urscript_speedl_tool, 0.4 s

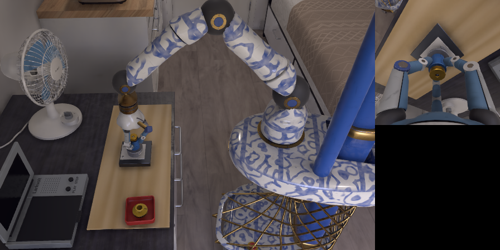R -192 826 793, 0 100 0, -96 0 -29, 27, tips 0 -20 145, 17 12 145, -22 9 145. Base. Camera 911, -1 69 73, 100 1 0

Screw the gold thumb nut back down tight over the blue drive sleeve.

speedl(in_tool([-0.001, -0.001, 0.000, -0.01, 0.01, 1.40]), a=5)
rq_move(232)
set_thumb([0.000, -0.002, 0.000])
set_index([0.000, 0.000, 0.000])
set_middle([0.005, 0.000, -0.003])
set_base([0.000, 0.000, -0.002])
